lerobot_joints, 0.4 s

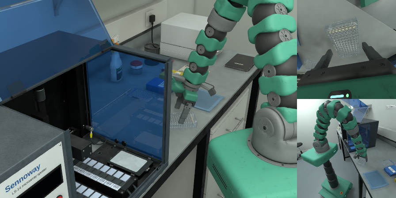R joints -15 13 14 32 -36 3 -50, 473 153 49, 9 27 -96, -99 15 -5, 94. Torso joints 429. Camera -703 554 800, 85 -20 -49, -22 -97 1
{"j1.pos": -15.1, "j2.pos": 13.1, "j3.pos": 13.6, "j4.pos": 31.6, "j5.pos": -36.0, "j6.pos": 2.8, "j7.pos": -50.1, "grip.pos": 85, "t1.pos": 429.2}

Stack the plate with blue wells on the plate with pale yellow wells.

{"j1.pos": -15.3, "j2.pos": 11.8, "j3.pos": 14.5, "j4.pos": 31.5, "j5.pos": -35.9, "j6.pos": 4.3, "j7.pos": -50.2, "grip.pos": 85, "t1.pos": 429.2}
